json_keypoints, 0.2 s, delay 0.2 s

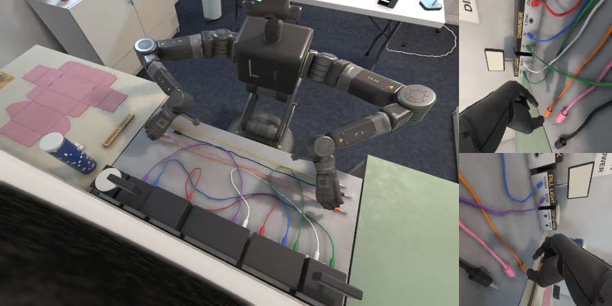R 539 -352 48, -1 -67 -74, 100 -1 0, 11, tips 15 29 125, 15 66 125, 6 43 74, -10 40 66, -21 39 60. L 542 413 47, 0 67 -74, -100 0 0, 11, tips 15 -29 125, 15 -65 125, 6 -44 74, -10 -40 66, -21 -39 60. Base. Camera 872 182 789, -44 -22 -87, -40 91 -3
{"right": {"points": [540.1, -272.0, 137.1, 523.2, -352.2, 48.1, 554.1, -352.6, 48.0], "thumb": [15.0, 28.7, 124.6], "index": [14.9, 65.9, 125.2], "middle": [6.3, 43.3, 74.1], "ring": [-10.3, 40.3, 65.5], "little": [-21.2, 39.0, 59.6]}, "left": {"points": [541.9, 333.0, 135.9, 526.6, 413.3, 46.7, 557.4, 413.2, 46.7], "thumb": [14.9, -28.7, 124.7], "index": [14.9, -65.3, 125.5], "middle": [6.5, -43.7, 74.4], "ring": [-9.8, -40.2, 66.2], "little": [-21.3, -39.1, 59.6]}, "base": [0.0, 0.0, 0.000]}

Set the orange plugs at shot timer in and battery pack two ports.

{"right": {"points": [538.7, -294.9, 102.9, 522.0, -375.0, 13.8, 552.5, -375.4, 13.7], "thumb": [14.7, 28.2, 124.6], "index": [14.5, 65.7, 125.2], "middle": [6.2, 43.5, 74.3], "ring": [-10.3, 40.4, 65.7], "little": [-20.9, 39.5, 59.6]}, "left": {"points": [542.3, 354.6, 103.6, 526.6, 434.8, 14.4, 557.4, 434.8, 14.3], "thumb": [15.0, -28.2, 124.5], "index": [15.2, -65.8, 125.3], "middle": [6.4, -43.7, 74.1], "ring": [-9.9, -40.7, 65.8], "little": [-20.8, -39.3, 59.4]}, "base": [0.0, 0.2, 0.000]}
